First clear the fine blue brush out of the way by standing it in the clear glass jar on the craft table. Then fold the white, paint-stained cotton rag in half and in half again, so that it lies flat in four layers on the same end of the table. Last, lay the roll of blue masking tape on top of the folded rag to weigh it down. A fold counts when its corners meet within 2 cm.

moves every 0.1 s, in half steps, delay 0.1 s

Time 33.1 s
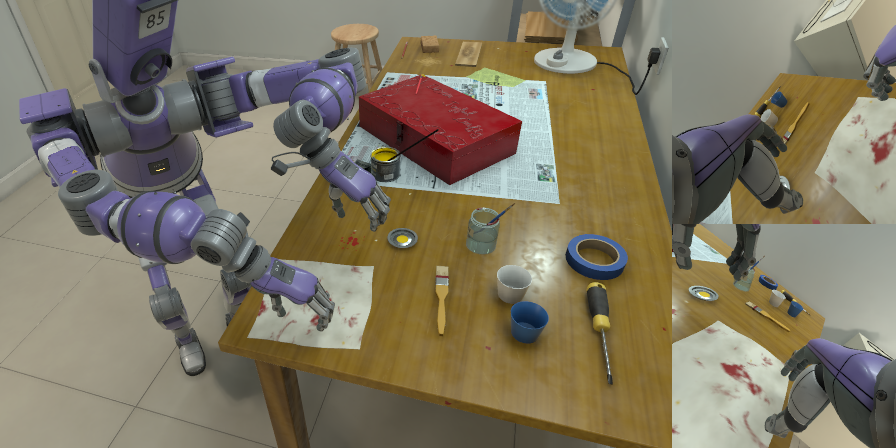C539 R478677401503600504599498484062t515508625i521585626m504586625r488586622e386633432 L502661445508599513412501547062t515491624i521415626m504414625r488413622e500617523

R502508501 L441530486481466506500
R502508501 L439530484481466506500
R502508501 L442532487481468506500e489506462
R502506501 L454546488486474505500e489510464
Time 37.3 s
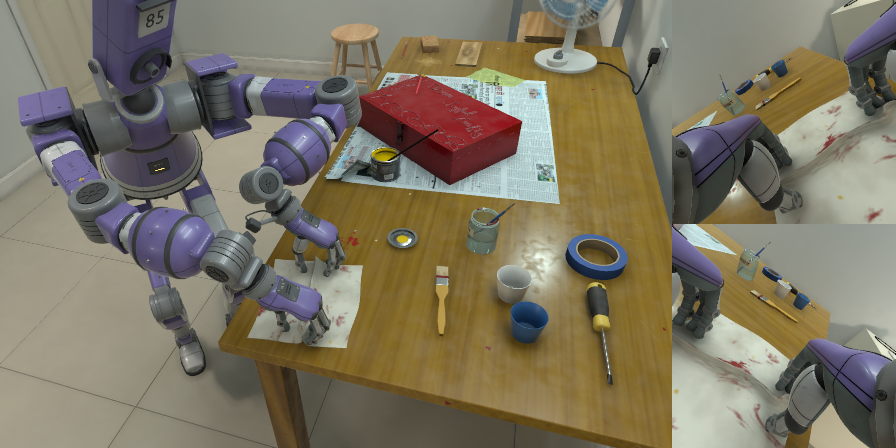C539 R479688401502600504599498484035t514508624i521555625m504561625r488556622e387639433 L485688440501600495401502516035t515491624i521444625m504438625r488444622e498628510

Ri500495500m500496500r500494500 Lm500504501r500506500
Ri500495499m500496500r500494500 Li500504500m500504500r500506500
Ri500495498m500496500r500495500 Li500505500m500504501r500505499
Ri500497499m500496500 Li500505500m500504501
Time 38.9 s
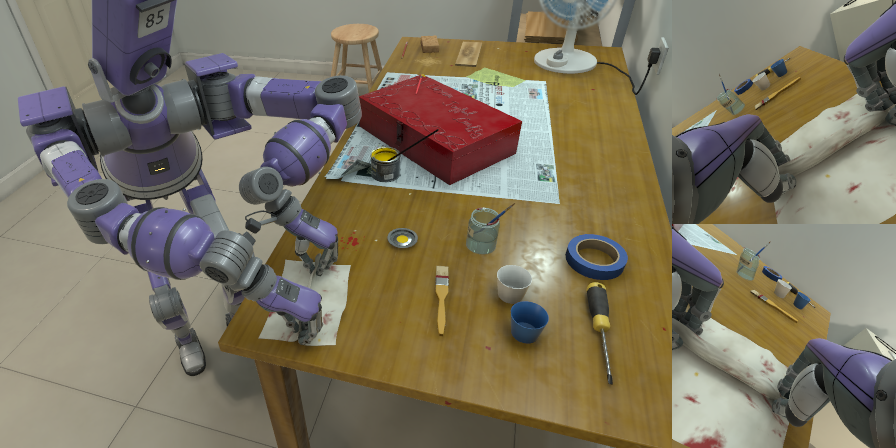C539 R479688401502600504599498484000t515529623i521543623m503545624r488547622e387639433 L485688440501600495401502516000t516470623i521456623m504457623r488453621e498628510

Rt504536485m502491495 Lt504467486
R500508500 L502508501
R494492501500500503500 L498494503502500501500
R488472506502502504500e481474486 L492476507502502504500t504466486
R472454514501504508500e466458475 L480456513502504507500
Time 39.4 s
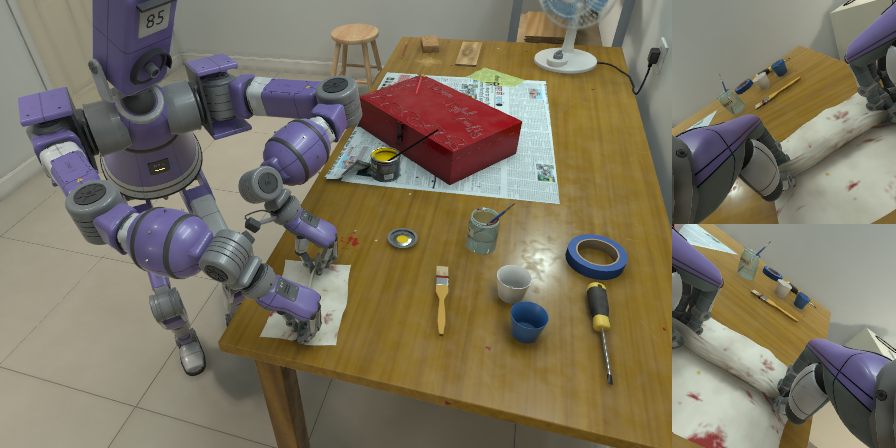C539 R478686402501600504599500484000t515530624i521544624m504545624r488547622e386637432 L484686441500600496401500516000t516469623i521455624m504456623r488453621e498627511

R454446521503506512500e454452471 L467444520502504511500
R441448528504506518500 L452446527504506518500t504467485i497519489
R433452532506506522500 L443454532506508522500
R426458535506508525500 L436460535505508524500e502480514
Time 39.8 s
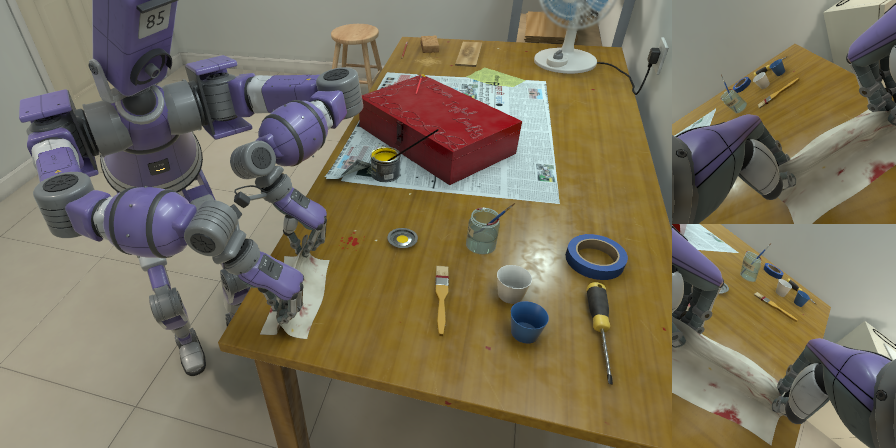C539 R466675407490599506597511480000t515530624i521544624m504545624r488547622e376627426 L474676446488599498403489520000t516468623i521455624m504455624r488453621e499623514

R424466535506508525500 L435466536505508524500e502480514
R421476538506508525500 L432474537506508525500
R421486538506508522500 L431486538508508523500
R421494536506508522500 L432494537509508522500
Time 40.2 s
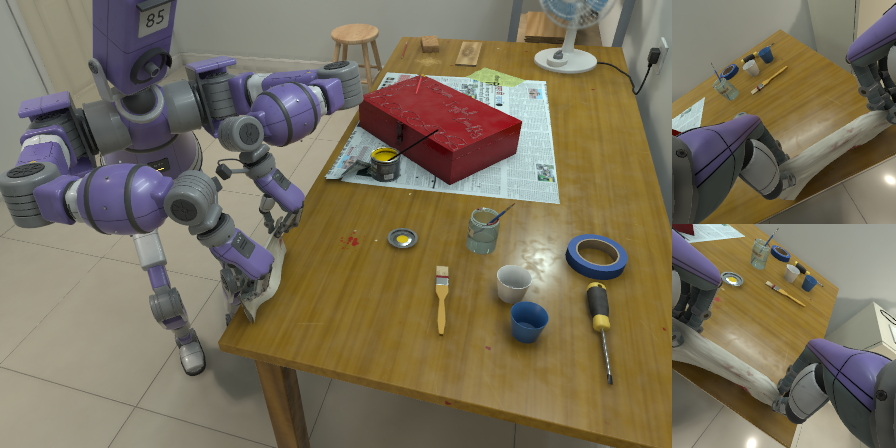C539 R450670415474596511593528475000t515530624i521544624m504545624r488547622e365619423 L460670454472596503407472525000t516468623i521455624m504455624r488453621e499620516

R426496532507506520500e456476492 L436498532507508520500
R436500529507506518500 L444500528505506516500
R450500523505504514500 L458500523503504512500
R470500513 L475500514
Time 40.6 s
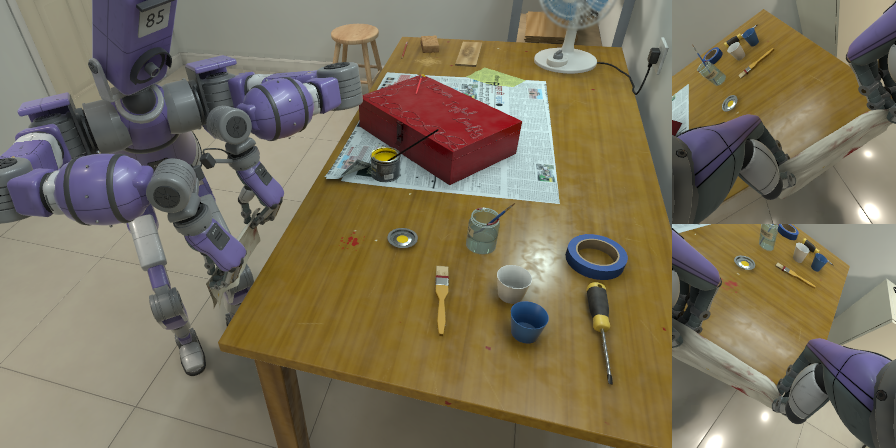C539 R436670422464592516588539472000t515530624i521544624m504545624r488547622e357616421 L448669460462592507412461528000t516468623i521454624m504455624r488453621e499621515

L492502504502502504500
hold
L503500500
hold
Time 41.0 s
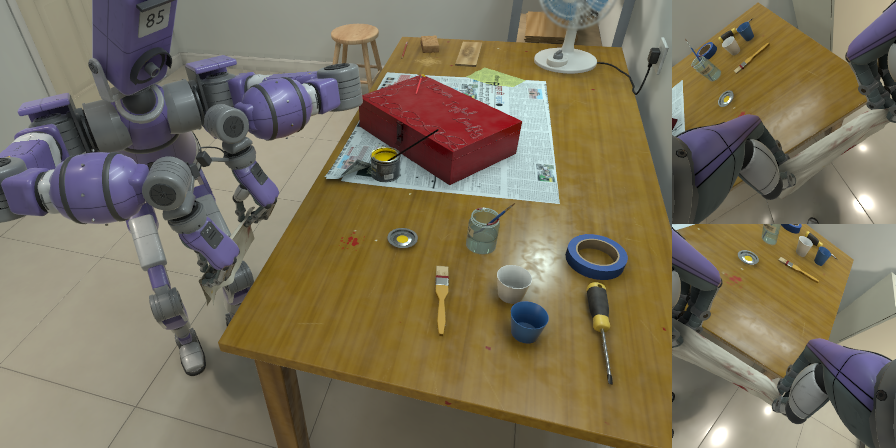C539 R435669422463591516587540472000t515530624i521544624m504545624r488547622e356616421 L447669461460591509413459528000t516468623i521454624m504455624r488453621e499621515

R500510497 L502508501
R498532499 L500532500
R504552498 L506552499
R518560493 L518562496e507526510
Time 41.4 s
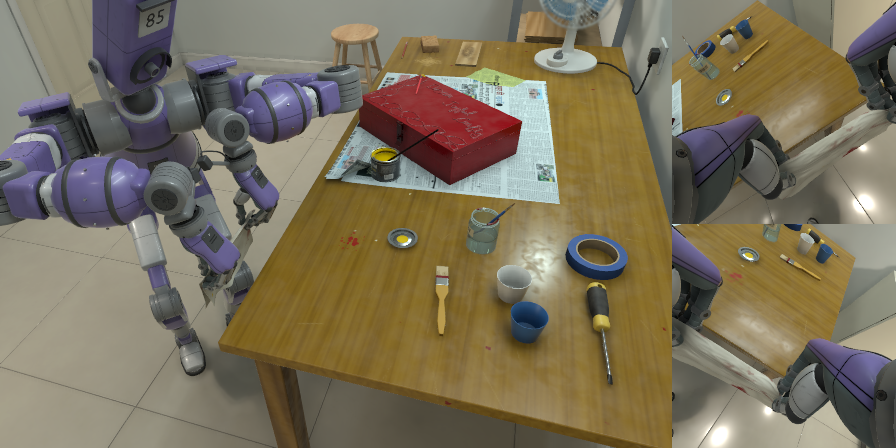C539 R435675423463591517587541472000t515530624i521544624m504545624r488547622e357619421 L447675461460591509413459528000t516468623i521454624m504455624r488453621e499624515

R534552488 L536554489
R550538483498500499500 L552540484498500499500
R561524478498500496500 L564526481498500493500
R566516479497500488500e545516514 L569516482495500486500
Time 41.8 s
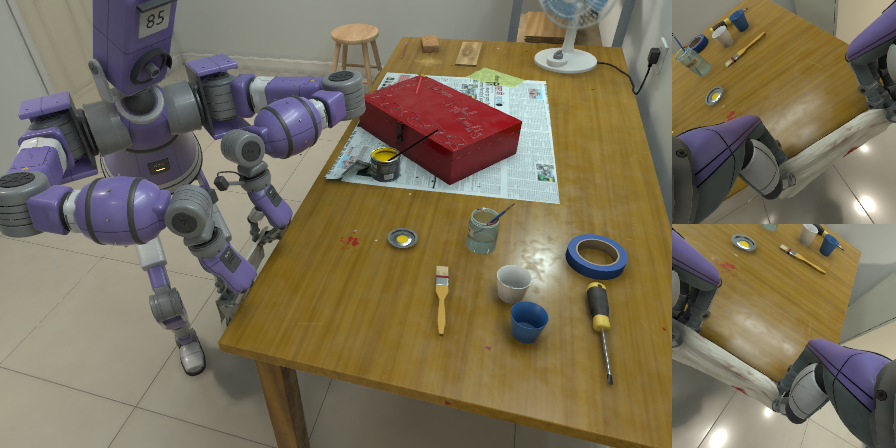C539 R444683419463592516587540472000t515530624i521544624m504545624r488547622e366625422 L456683458461592508413461528000t516468623i521454624m504455624r488453621e501628519

R564510478494500481500e532512511 L567510480494500481500
R565506476491500476500e526512509 L568506479491500476500
R564502478489500472500e514514505 L568504479490500473500
R564504478490500467500e510516503 L567504480490500467500
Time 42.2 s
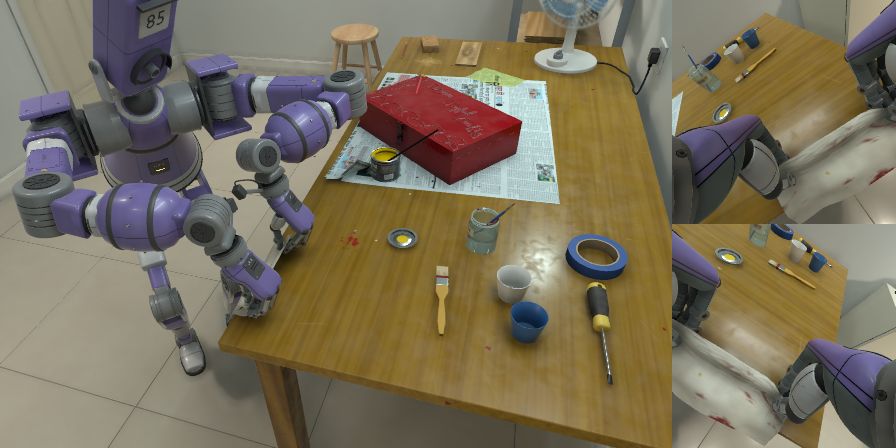C539 R458685415478597511592524470000t515530624i521545624m504545624r488547622e372627424 L470685453475597503408476530000t516468623i521454624m504455624r488453621e502628521

R558504479489500464500e501520498 L562504481489498464500
R552504481489500464500 L555504484489500464500
R538502486492500471500 L542504487492500471500
R522500491495500484500t504535484 L525502494493500482500
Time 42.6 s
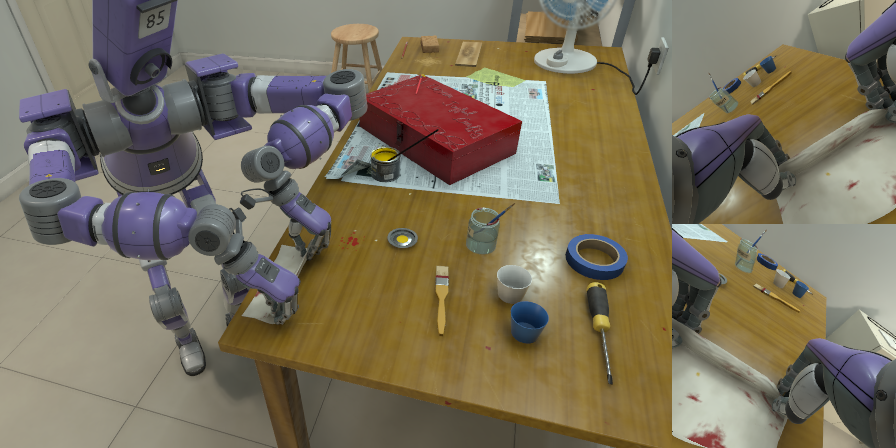C539 R470686411500600505595501470000t515530624i521545624m504545624r488547622e372631424 L481686449497600497405499531000t516468623i521455624m504456624r488453621e501629521

hold
hold
hold
Rt504533486i498484491m501493496r500502500 L503500500t503469487i498517491m501506496r499498501
Rt502517494i500503500m500507500r499508500 Lt501485495i500500499m500492501r498487502
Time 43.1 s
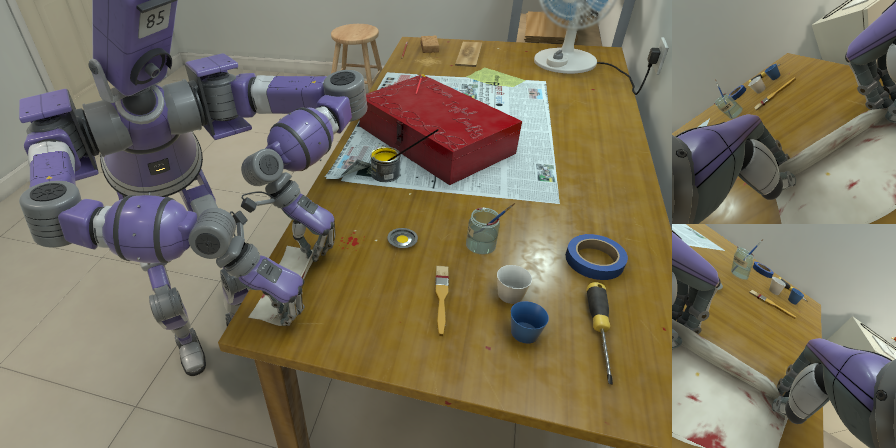C539 R471686411503600504595499470000t515531624i521545624m504545624r488547622e372632424 L482686449500600495405501531000t516468623i521454624m504456624r488453621e502629521

Rt500494500i501524503m500521502r499524501 Lt500508501i501475504m499471504r499477502
Rt500481501i500533502m500529502r500534501 Lt499520501i500465502m499469502r500469500
Rt499475502i499529500m501527500r501524499 Lt499524502i499473500m499479499r501480499
Rt500485501i499516499m501515499 Lt499514501i499486498m500488498r501489498
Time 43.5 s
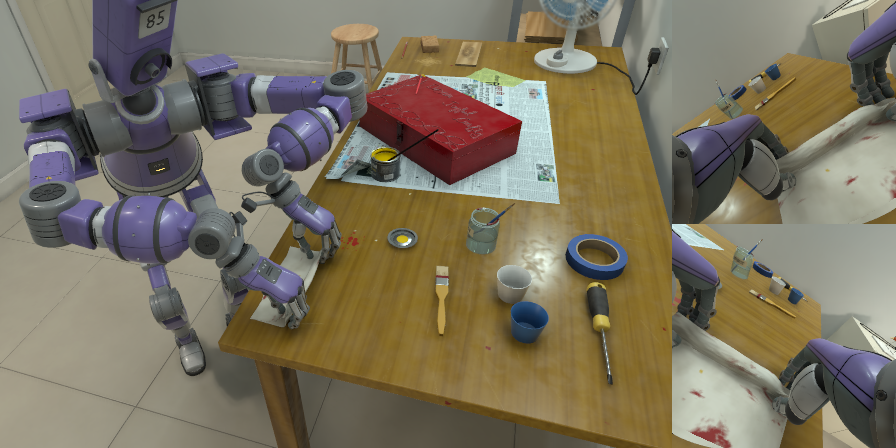C539 R470686411503600504595499469035t515521624i521572627m503570626r487576623e372632424 L482686449500600495405502531038t515479624i521427627m504427627r486425623e502629521

Rt500495500i500505499m501507499r500503499 Lt500505500
hold
hold
hold
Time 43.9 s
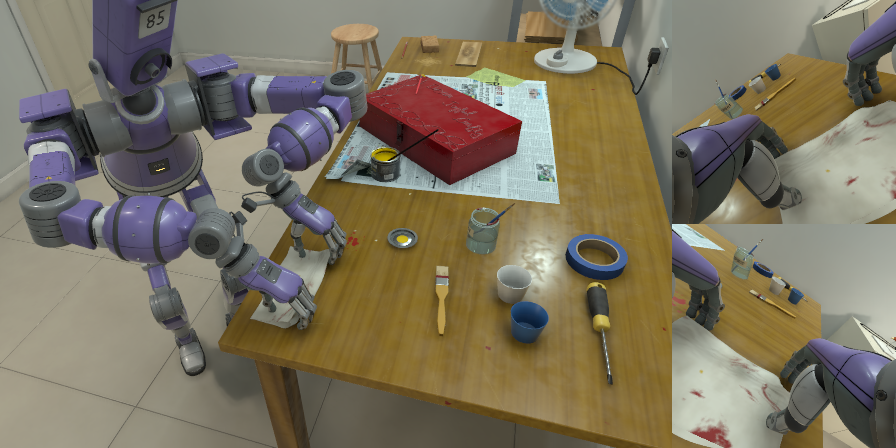C539 R470686411503600504595499470055t515512624i521581625m504581625r487582622e372632424 L483686449500600495405502531054t515488624i521419625m504419625r487419621e502629521

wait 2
R506500499 L506500499
R519502494 L519500494
R536500489 L537500488
R550496483 L550498483
R556486482 L555486484e502488514
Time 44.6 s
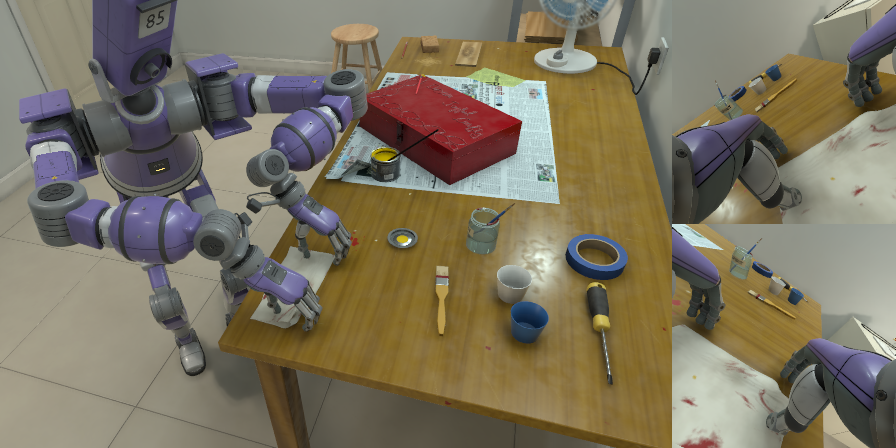C539 R475686409502600504595499470055t515512624i521581625m504581625r487582622e379633428 L488686447500600495405502531054t515488624i521419625m504419625r487419621e502629523

R548468486 L547466488
R533450490 L533448490
R520436493 L520438493
R512444497 L512446497
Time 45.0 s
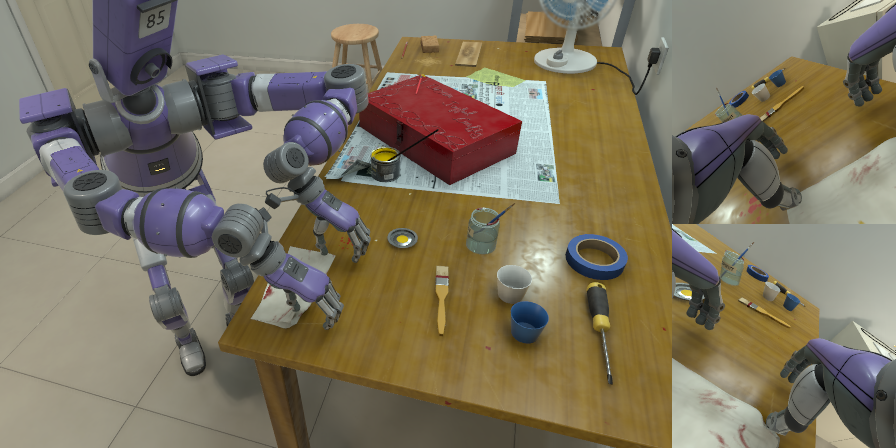C539 R484679406502600504595499470055t515512624i521581625m504581625r487582622e390631435 L496678445500600495405502531054t515488624i521419625m504419625r487419621e502625525

R507466498 L506466499
hold
R501500498
hold
